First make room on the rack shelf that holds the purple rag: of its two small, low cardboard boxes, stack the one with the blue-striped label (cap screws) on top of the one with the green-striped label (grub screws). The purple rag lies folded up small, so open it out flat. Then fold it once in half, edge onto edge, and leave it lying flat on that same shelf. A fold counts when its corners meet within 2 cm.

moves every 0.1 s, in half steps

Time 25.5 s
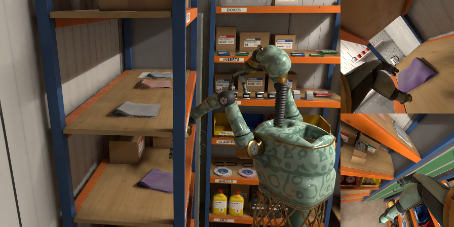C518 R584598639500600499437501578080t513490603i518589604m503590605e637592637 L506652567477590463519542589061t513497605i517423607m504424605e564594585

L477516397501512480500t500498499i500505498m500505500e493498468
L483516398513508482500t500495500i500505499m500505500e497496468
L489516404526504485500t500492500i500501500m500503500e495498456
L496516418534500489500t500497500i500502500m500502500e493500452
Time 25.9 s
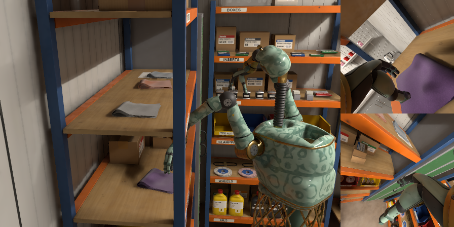C518 R585598639500600499437501578080t513490603i518589604m503590605e638592637 L502657547489597477528525593051t513491604i517427606m504429605e563593576

L500516432536496491500t500494500i500504500m500502500e491504466
L500512442534496493500t500490499i500509499m500505499e485508478
L499510454530496493500t500501500i500502500m500501500e481510483
L499506474516498498500t500504500e484508488
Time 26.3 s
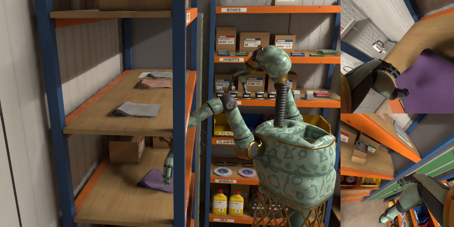C518 R584598639500600499437501578080t513490603i518589604m503590605e638592637 L502660536495600501526500597042t513487604i517433605m504432605e561593569

L502502492504500500500e492504496
L506498500e494502500
hold
hold
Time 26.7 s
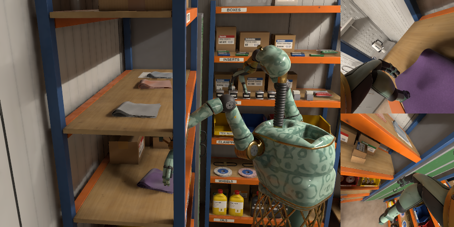C518 R585598640500600499437501578080t513490603i518589604m503590605e638592638 L502660536495600501526500596048t513491604i518431605m504431605e561593569

L502506500498500496500
L498516502498500492500
L496518504498500494500e474514517
L498514504498500498500e479510521
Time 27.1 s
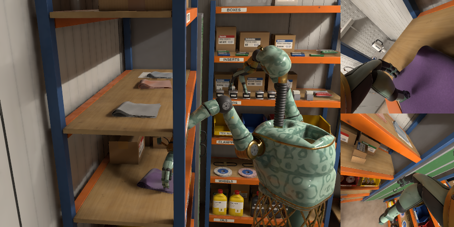C518 R584598639500600499437501578080t513490603i518589604m503590605e638592637 L501663536499600500526500597048t513491604i518431605m504431605e558595571

L502510504e484508514
L506508502500500500500e488506508
Le490506504
hold
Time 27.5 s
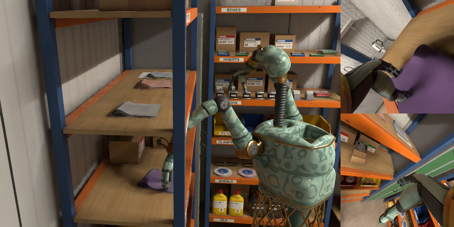C518 R585598640500600499437501578080t513490603i518589604m503590605e638592638 L501664536500600499526501597048t513491604i518431605m504431605e557596573

hold
Lm499499500
hold
hold
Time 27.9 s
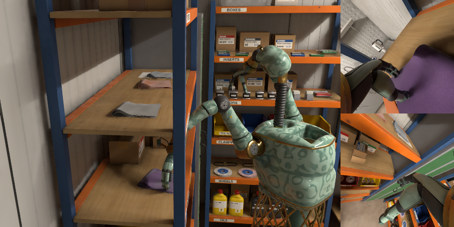C518 R584598639500600499437501578080t513490603i518589604m503590605e638592637 L501665536500600499526501597048t513491604i517431605m503431605e556596573

L504500502498500500500t500496500i500502500m500501500
L506500504t500490500i500506500m500503500
L506502506498500502500t501484498i500510499m500505499e493506520
L506502506t501483497i500511498m500506499e493506522
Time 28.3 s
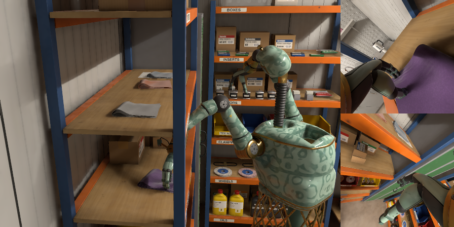C518 R585598639500600499437501578080t513490603i518589604m503590605e638592637 L501665537499600498526502597033t513481604i517437605m503434605e556596576

L504500506t501485497i500510498m500507499
L504500506t501489498i500508499m500507500
L504500504498500500500t500493499i500506500m500506500
L506500504t500495499i500506499m500505499
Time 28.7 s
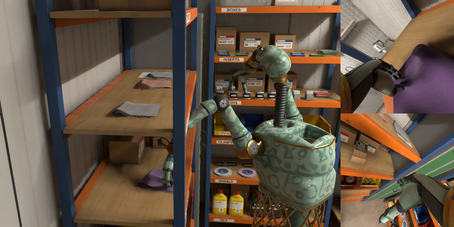C518 R584598639500600499437501578080t513490603i518589604m503590605e638592637 L501665538499600497526503597013t514469602i517446604m503442604e556596578

Lt500498500i500504499m500504500
Lt499501501i500502500
Lt499504502i500500501m500501501
Li500499501
Lt499503501
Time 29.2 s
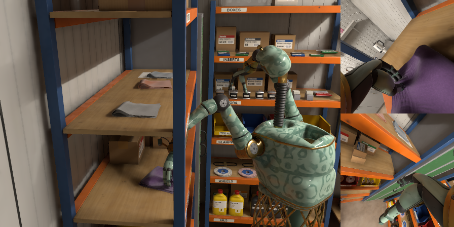C518 R585598639500600499437501578080t513490603i518589604m503590605e638592637 L502665539499600497526503596012t514471603i517447604m503445604e557596579

Lm500501500
L502500498t500502500
Lt500502501
L502498498t500502501
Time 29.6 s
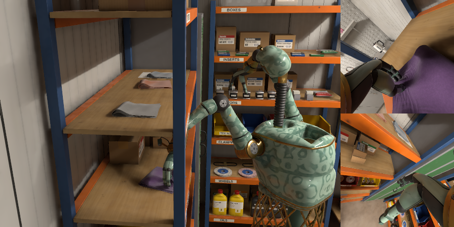C518 R585598639500600499437501578080t513490603i518589604m503590605e638592637 L501665538499600497526503596015t513473603i517447605m503445605e556596578

Li500499501m500500501
hold
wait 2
Lt500495499i500503499m500502499
Lt501489497i500507498m500504499
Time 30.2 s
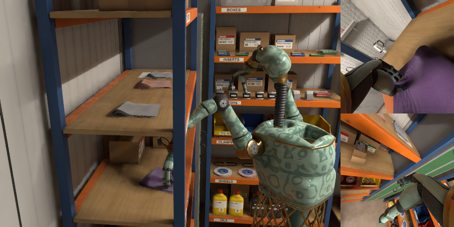C518 R585598639500600499437501578080t513490603i518589604m503590605e638592637 L501664538499600497526503596015t513474604i517447605m503446605e556596578

Lt501483494i500511496m500506498
L504500502498500500500t501485494i500510496m500506498
L504498502496500502500t501490496
L504498500496500502500
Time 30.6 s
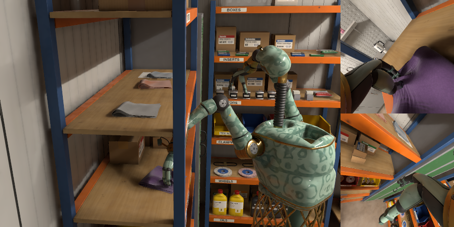C518 R584598639500600499437501578080t513490603i518589604m503590605e638592637 L501664539499600495526505596001t514465601i518452604m503450604e556596579

Li499508498
L506500500498500500500t501490497m501504499
Lt501490496i499509497
L504500500t501489496m500505499
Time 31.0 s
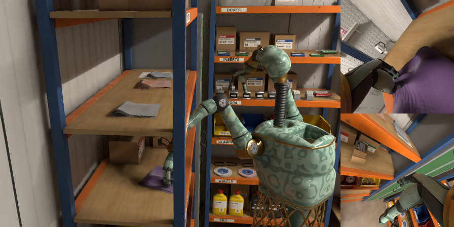C518 R584598639500600499437501578080t513490603i518589604m503590605e638592637 L501664539499600494526506596001t513465602i517452604m504451604e556597580

Lt501488495i500510496m500505498
hold
hold
hold
L504488500502500502500
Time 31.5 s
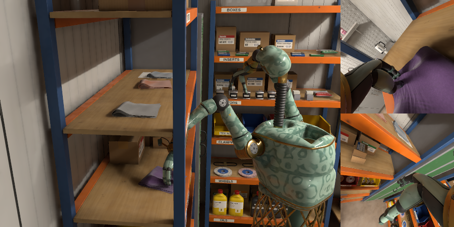C518 R584598639500600499437501578080t513490603i518589604m503590605e638592637 L501664539499600494526506596000t514465602i518452604m504451604e556597580

L504476498504502504500
L508470496512504510500e520488483
L512472494520508513500e529484475
L512476492520508515500e529484471
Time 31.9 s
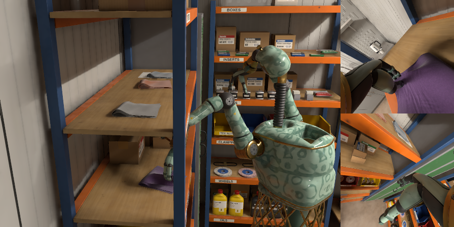C518 R584598639500600499437501578080t513490603i518589604m503590605e638592637 L502658538491599505530498595000t514465602i518452604m504451604e562593577

L510478492518506513500e523488473
L506488496510504508500
hold
hold
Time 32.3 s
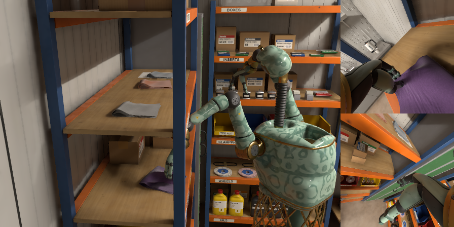C518 R585598639500600499437501578080t513490603i518589604m503590605e638592638 L502656537486598512532493594000t514465602i518452604m504451604e566592573

L502500502500500500500
hold
hold
R504512504500490510500t500501500 L532490503506500502500e516494510
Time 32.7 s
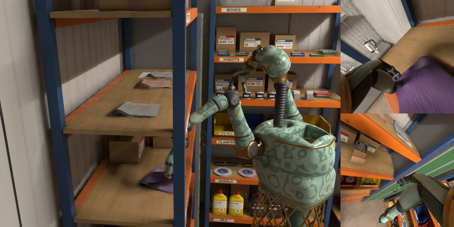C518 R584599640499600499436500577080t513490603i518589604m503590605e638592638 L503656538486598513533492594000t514465602i518452604m504451604e566591573

R498526510501482520500 L560482506512500502500e537490525
R500532514501478524500t500506501i500496501m500498500 L576478512516502502500e543492535
R498532516501478526500t500502501i500497501m500497500 L580478514516502500500e541496535
R494534514501478526500m500497500 L576476512516506498500e539498529
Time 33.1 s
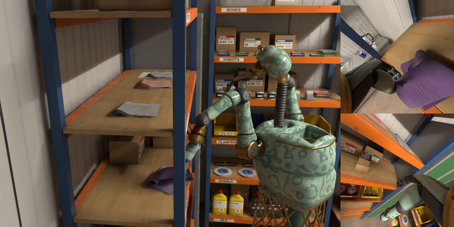C518 R582605643481598499426486566080t513493604i518586605m503587605e648593653 L519651541485596524534482592000t514465602i518452604m504451604e577589580

R492532508501476524500t500500501i500499500m500497500 L568474508516514498500e535500523
R490530506501476524500 L556472504514524496500e527500517
R490530508503476524500t500502500i500499500m500499500 L546472501510532494500e514500510
R492530510503476524500t500506501i500497501m500498500 L532472497506538494500e502500500
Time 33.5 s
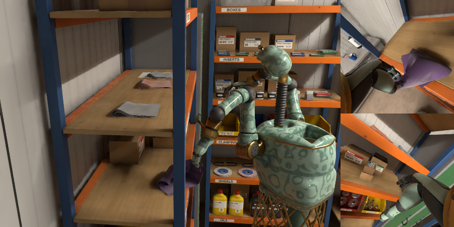C518 R579612645464593495419471551078t513495605i518585605m503585605e655599664 L530645542494593535550473582000t514465602i518452604m504452604e584589584

R494530512501478524500t500502500i500498500m500497500 L520474497504540494500e494500494
R496530512501478524500t500505501i500495501 L514478498502540494500e488498490
R496530512501476524500t500500499i500499499m500498500 L510478498500538496500e486498488
R494530512501476526500t500504500i500498500m500498500 L510476498500538496500e484500486
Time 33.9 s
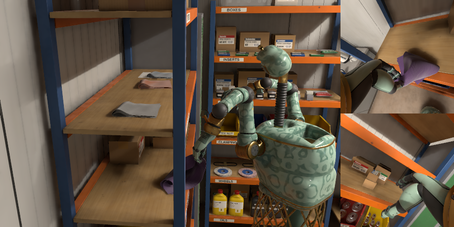C518 R577618647448585488418455536070t513499605i518581606m503582605e662608674 L533639542508593536571470563000t514465602i518452604m504452604e582589582

R494530512501478526500t500499499i500500499 L510478498502540494500e482500487
R494530512501478524500t500504500i500497500m500497500 L510478498502540494500e482500485
R494530512501478524500t500499500i500501500m500499500 L510478500500538496500e484500488
R494530512501478524500i501500500m500499500 L512480504500538496500e486500490
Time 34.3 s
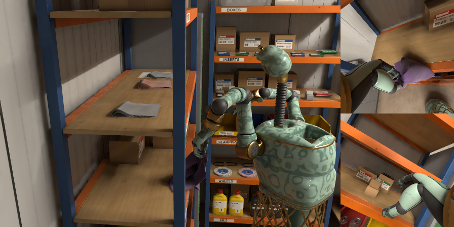C518 R574624650437575479423441524066t513501605i518579605m504580605e666619682 L535635541520592533584466542000t514465602i518452604m504452604e578589578

R494532512501476524500t499500500i500499500 L512480508500538494500e488502492
R494534510501476524500t500506500i500496500m500498500 L512482512500538494500e484504498
R494534510501478524500t500502500i500498500 L515484518500538492500e478504509
R496536508501478524500t500506500i500496500m500497500 L515486522500538492500e476504515
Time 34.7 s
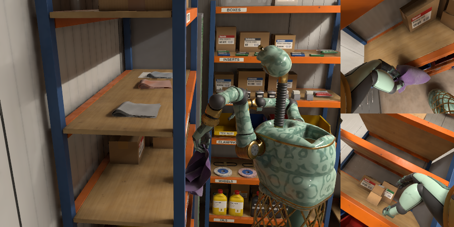C518 R572632652428561466433426509062t513503605i518577605m504578605e668632686 L538630545535591523591461513000t514465602i518452604m504452604e575589578

R496540504501476524500t500499500i500499500 L515486526498538492500e479506521
R498544498503476524500 L517488530498536492500e481510527
R502548494503476524500t500499500 L517490534498536490500e489508526
R506552488501474522500m500499500 L517490538498538490500e501504526
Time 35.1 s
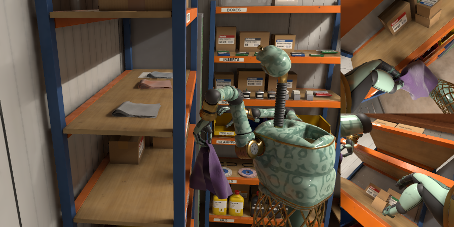C518 R571642652425548454448415497061t513503605i518576605m504577605e667646688 L541628551546588509588455488000t514465602i518452604m504452604e571591583

R508552484501476520500 L517492536498536490500
R508534488500486512500 L513496522498520494500e514498510
L506500506500506498500e520496495
R506506492500496502500 L506500502500504498500e516496494
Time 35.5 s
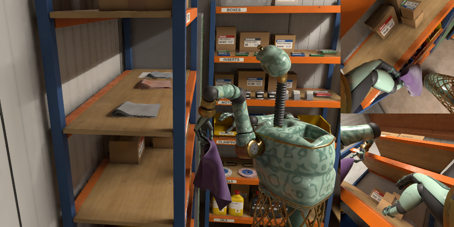C518 R572647650427542447455411492060t513503605i518576605m504576605e666652688 L543627556550586501584451476000t514465602i518452604m504452604e574590585

R509530480500488510500t500504500i500497500m500498500 L510496516498516496500e508502512
R513558470502480516500t500499500i499500500m500499500 L515494534498530492500e507504526
R515568466502476516500t500499500i499500500 L517494544496536490500e509506530
R519568463500476516500i500501500 L517494546496538490500
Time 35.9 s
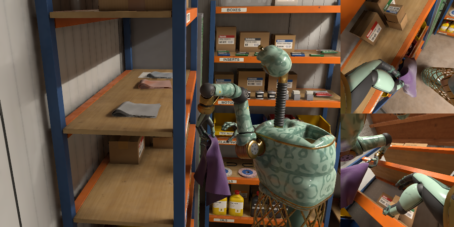C518 R574659643431535436467407485059t513503605i517575605m504575605e663659687 L546626562554583486574445460000t514465602i518452604m504452604e577591589

R521566461502478516500 L519494545496538490500
R523564457502478514500 L521494541496538490500
R523562455502478514500 L521494539498536488500
R521558459502480514500 L521494539498536488500
